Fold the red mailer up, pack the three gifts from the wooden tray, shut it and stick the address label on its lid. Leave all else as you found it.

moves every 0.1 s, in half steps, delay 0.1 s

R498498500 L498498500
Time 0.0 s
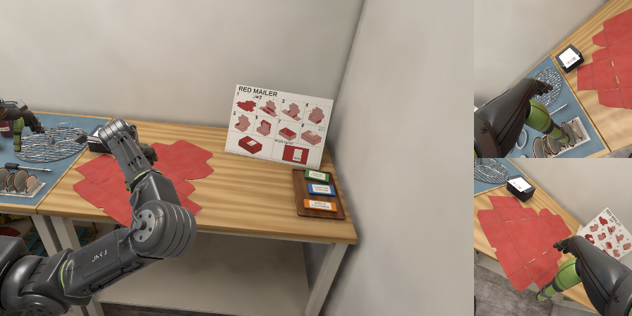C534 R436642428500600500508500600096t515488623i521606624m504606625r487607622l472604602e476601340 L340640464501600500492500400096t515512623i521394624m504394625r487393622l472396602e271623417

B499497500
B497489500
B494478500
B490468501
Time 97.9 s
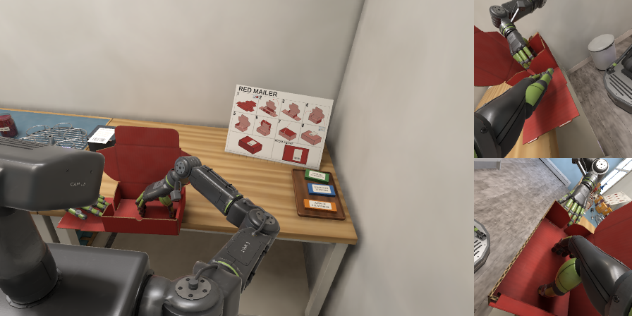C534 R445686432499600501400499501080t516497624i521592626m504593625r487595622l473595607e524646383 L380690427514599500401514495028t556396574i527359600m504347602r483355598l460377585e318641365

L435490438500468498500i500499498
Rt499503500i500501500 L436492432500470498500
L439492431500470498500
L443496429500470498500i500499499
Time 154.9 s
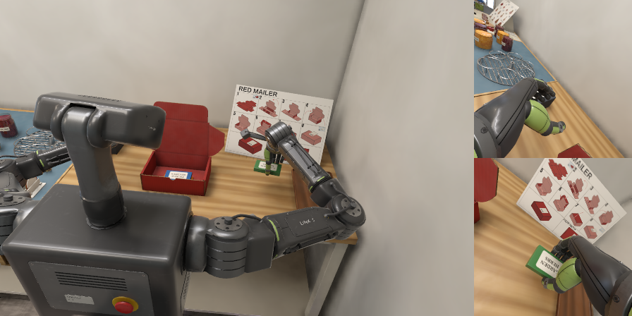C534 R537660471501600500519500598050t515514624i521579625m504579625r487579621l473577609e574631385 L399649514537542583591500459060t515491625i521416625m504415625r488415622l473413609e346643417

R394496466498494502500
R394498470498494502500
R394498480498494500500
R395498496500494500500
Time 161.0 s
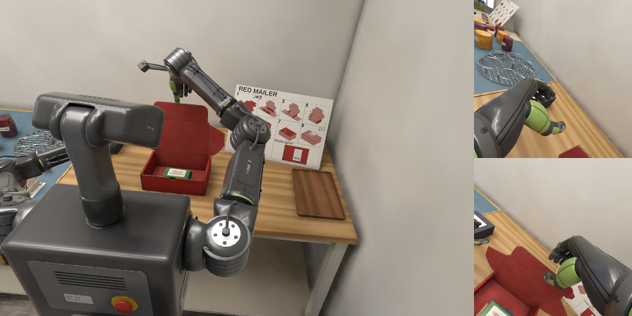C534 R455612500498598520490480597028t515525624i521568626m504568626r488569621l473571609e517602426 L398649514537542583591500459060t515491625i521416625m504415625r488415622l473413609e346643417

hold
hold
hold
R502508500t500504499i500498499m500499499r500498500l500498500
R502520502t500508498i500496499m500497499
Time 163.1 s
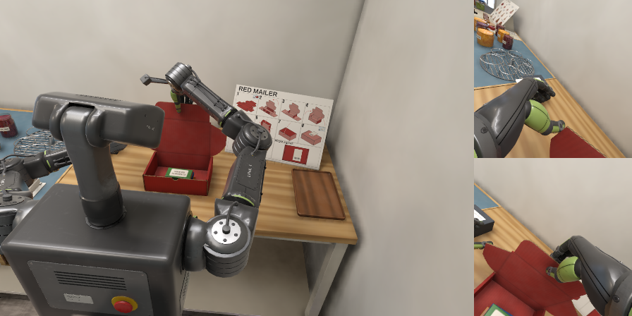C534 R455622502498598521490479597001t514538624i521555625m504553625r487551622l473553609e518609427 L407649510537542583591500459058t515488625i521416625m504415625r488415622l473413609e350644419

Rt505530486m501494497r501495497 L519496469t500505499
R500496498t505528487r501493497l501498499 L523498469t500507500
L527498470500502500500t500508500
Rr501494497 L529498474500504502500t501509500
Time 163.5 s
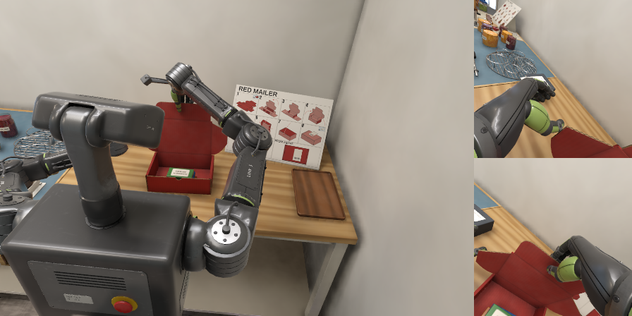C534 R456622502498598521490479597000t514541624i520554625m505553625r487552622l472553610e519609427 L409649503537542583591500459056t514486624i521416625m504415625r488415622l473413609e350645419

Rl501498499 L528496480498510502500e503494505
Re496494499 L526494488495516503500t502506500e494488501
L521488495495526503500e483484493
L518486501493534505500
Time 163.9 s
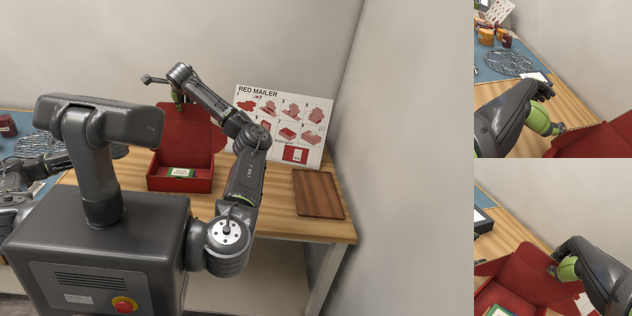C534 R455622502498598521489479597000t514541624i520554625m505553625r487552622l472552609e518608426 L415648499542544579588500453062t514493624i521416625m504415625r488415622l473413609e349644419

R501498496500502500500 L516486501493536505500
R500498498 L518488501493536503500t501501500
L520490501495536503500
L522492502498538502500
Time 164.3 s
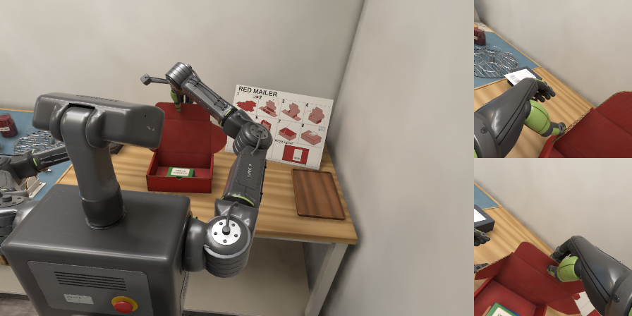C534 R455622502498598520489480597000t514541624i520554625m505553625r487552622l472553609e518608426 L419646500560549563573500431061t515492624i521416625m504415625r488415622l473413609e344640416

L522494500500538500500t502503500
L522494500500536500500e485482491
L519496497500528500500
L513496498500518500500
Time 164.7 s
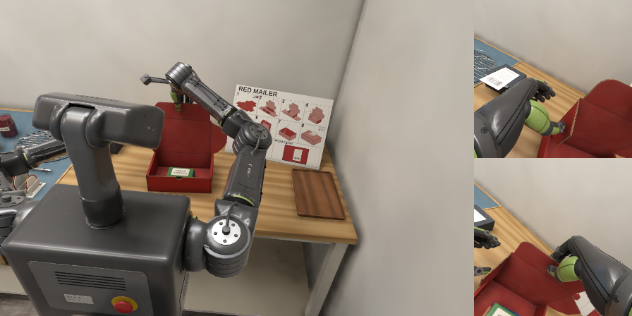C534 R455622502498598520489480597000t514541624i520554625m505553625r487552622l472553609e518608426 L424645500574550544551500414059t515490624i521416625m504415625r488415622l473413609e340637413

L509498497
L504498499500502500500
L505498497
hold
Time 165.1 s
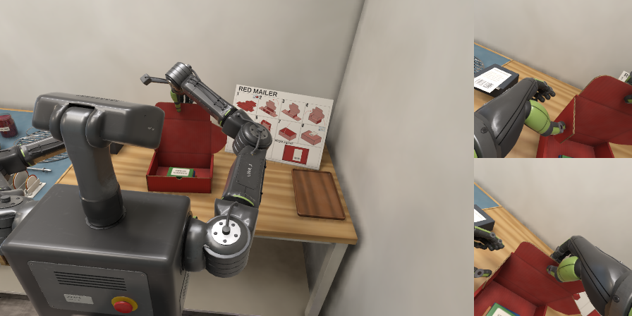C534 R455622502498598520489480597000t514541624i520554625m505553625r487552622l472553609e518608426 L425645500578550538543500410060t515491624i521416625m504415625r488415622l473413609e339636413

L505498497500500500500t500501500i500501500r500502500l500501500
L508498499500506500500t500495500i500503500m500502500
L512498500500514500500t500490500i500505500m500503500r500501500
L518498499500524500500t500488500i500506500m500504500
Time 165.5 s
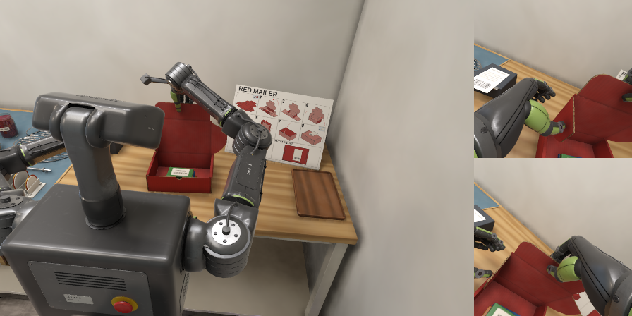C534 R455622502498598520489480597000t514541624i520554625m505553625r487552622l472553609e518608426 L427645500579550535540500408057t515489624i521418625m504416625r488417622l473414609e339636413

L522496500500532500500t500503500i500498500m499500500
L524496502500534500500m500499500
L526496500500534500500t501499500i500505500m500505500r500505500l500504500
L526496500500530500500t501496500i500505500m500505500
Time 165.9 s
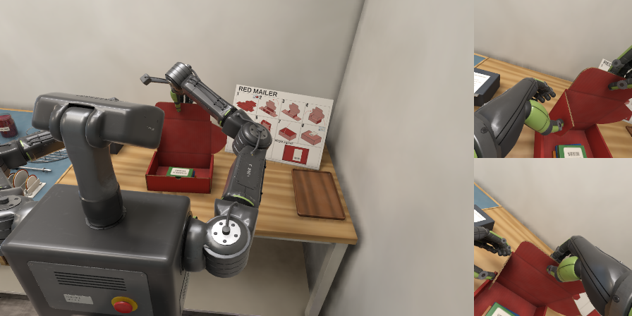C534 R455622502498598520490480597000t514541624i520554625m505553625r487551622l473552609e518608426 L431645499585550515517500401054t514486624i521418625m504418625r488417622l473414609e340632414

L522494502500524500500i500505500m500505500r500505500l499504500
L516496501500514500500t502496500i500505500m500505500r500505500l499504500
L510496500t502496500m500505500r500505500l500504500
Rt506527487r501493497 L508498501i500505500m500505500r500505500l500504500
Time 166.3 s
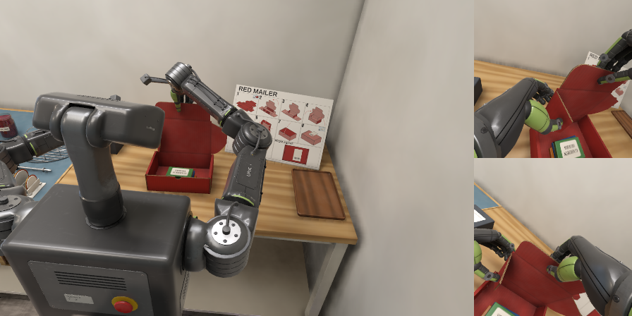C534 R455622502498598520490480597000t515541624i520554625m505553625r487551622l473552609e518608426 L435645499587550502502500400042t513482624i521426625m504425625r488423622l472420609e343631417

L508498503502500500500t502496500i500505500m500505500r500505500l500504500
L508498503t502496500i500505500m500505500r500505500l500504500
L508498501t502495500i500505500m500505500r500505500l500504500
L508500501t501500500i501500500m500505500r500505500l500505500
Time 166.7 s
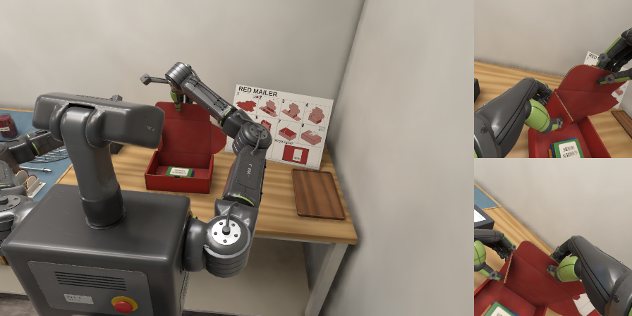C534 R455622502498598520490480597000t515541624i520554625m505553625r487551622l473552609e518608426 L436645500587550502502500400035t514481624i521431626m504431625r488430622l473425609e344631418

L510500504t502494499i500503499m500501499r500507500l500509500
L510500504t502482496i500508497m500503498
L510498502t502488498i500505499m500501499
L508498501t501492499i500503500m500501500l500503500
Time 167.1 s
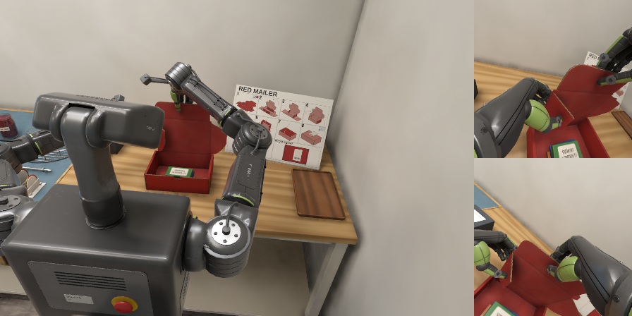C534 R455622502498598520490480597000t515541624i520554625m505553625r487550622l473551609e518608426 L438645501587550502502500400024t515474623i521436624m504434624r488435622l473434609e345632419

L506498501i500504500m500502500r500504499l500503500
Lt501495499i500506499
L504498499t501493499i500506499m500503500l500502500
Rm499494497r502493497l500499500 Lt501491499i499506499m500503500r500503499l500502500
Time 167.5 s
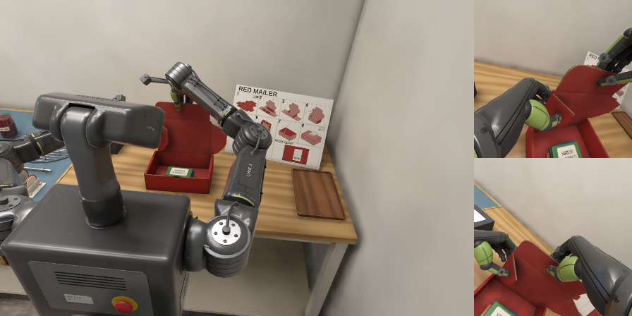C534 R455622502498598520490480597000t515541624i520554625m505553625r487550622l473551609e518608426 L438645502587550502502500400019t515472623i521438624m504436624r487438622l473437609e346632420

Lt501490498i499506499m500503500l500502500
Lt501490497i499508498m500504499r500503499l500503500
Lt501489497i500510497m500505499r501503499l500503500
Rm501496498 Lt501490497i500510497m500505499r501504499l500503500
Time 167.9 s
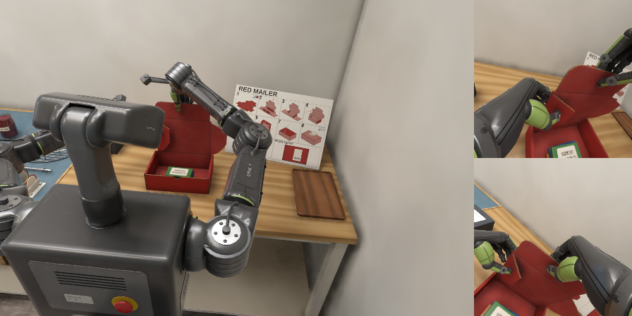C534 R455622502498598520490480597000t515541624i520554625m503552625r488550622l473551609e518608426 L439645502587550502502500400011t515466622i520441625m504439624r487439621l473440609e346632420

Lt501490497i500510497m500504499
Lt500489497i500511497m500505499r500501500l500502500
Lt500489497
Lt500489497i499511496m501505499l500502500
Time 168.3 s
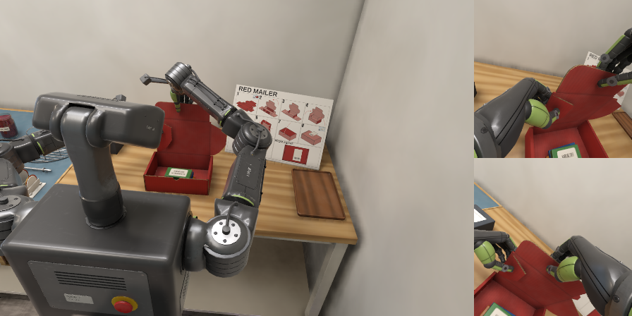C534 R455622502498598520489480597000t515541624i520554625m504553625r488550622l472551609e518608426 L438645502587550502502500400002t516461622i521445624m504444624r488442620l473443609e346632420

Lt500487496i499513495m501506498l500503500
Rt504521491i500490496r501495497 Lt500486495i499514495m501507498r500501500
Rt501507498i500496499m500499500r500498499l500499500 Lt501484494i499515494l500503500
Rt500499500i500501500m500501500r500501500l500501500 Lt501483493i498516494m500508497
Rt500497500i499503500m500503500r500503500l500502500 Lt501481492i498516493r500501500
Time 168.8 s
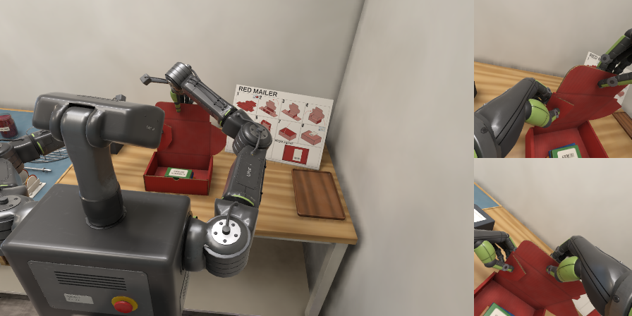C534 R455622502498598520490480597000t515540624i521554625m504553625r488550622l472551609e518608426 L438645502587550502502500400001t515461623i522445625m505445625r488443621l473446609e346632420

Rt500496500i500506500m500506500r500504500l500504500 Lt501480492i498516493
Rt501485499i500514499m500514500r500518500l500516500 Lt501479491r500501500
Rt501484499i500512500l500514500 Lt501482493i498514494
Rt500489499m500510500r500512500 Lt501480492i500516493r500501500
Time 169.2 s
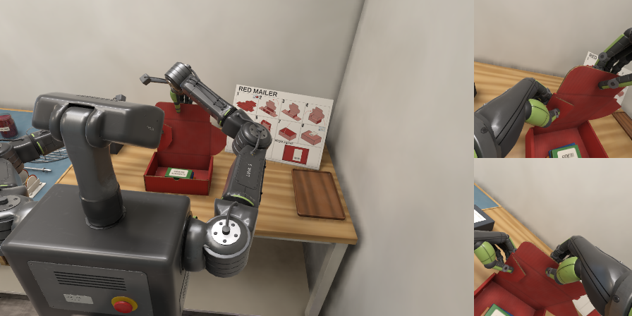C534 R455622502498598520490479597012t515534625i521561625m504560625r487557622l472557610e518608426 L439645502587550502502500400001t515462623i520446625m504446625r488444621l473447609e346632420

Rt500497500r500505500l500507500 Lt501487495i500512495m500505497
Rl500505500
Rr500501500 Lt500484494
Rt500501500i501500500 Lt500486495i499511495
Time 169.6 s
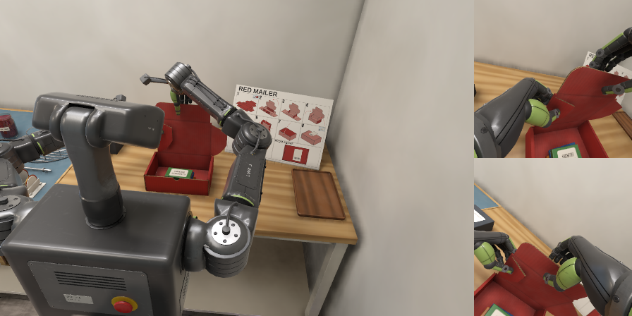C534 R455622502498598521490479597031t515523624i520569625m504569625r487570622l473570610e518608426 L439645502587550502502500400002t515463623i521447625m504446624r488444621l473447609e346632420

R503496496t500496500i501505500m500505500r500505500l500506500
R503492496l500505500
R503484494
R504468490i500502500 Lt501483494i499512495
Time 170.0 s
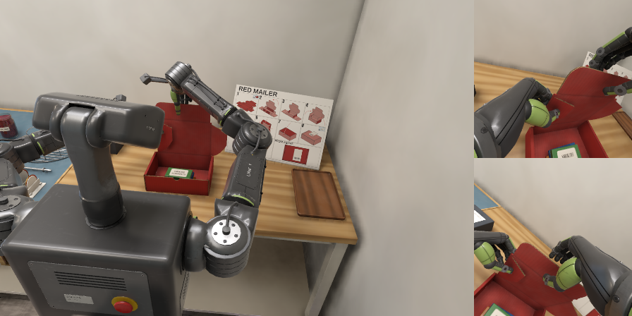C534 R455621502498598520490479597038t515520624i521573625m504574625r487574622l473576609e518608426 L439645502587550502502500400002t515463623i521447625m504446624r488444621l473447609e346632420

R510456488502502502500t500494500i500506500m500505500r500505500l500506500 Lt500485494
R527460484501508508500t500489500i500510500m500510500r500510500l500510500 Lt501482493i499513494m501506497r500501500
R547474484499514516500 Lt501479491i500515493m501507497
R566492483501520520500t500494500 Lt501478491i500516493r500502499
